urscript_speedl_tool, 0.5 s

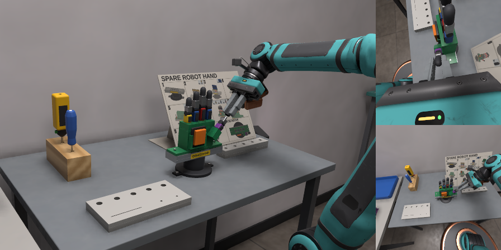R 154 278 1119, -52 74 -42, -64 0 77, 17. Camera 474, 2 29 96, 100 -7 0

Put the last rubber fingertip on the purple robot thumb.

speedl(in_tool([-0.006, 0.002, 0.004, 0.00, 0.07, 0.00]), a=5)
rq_move(255)
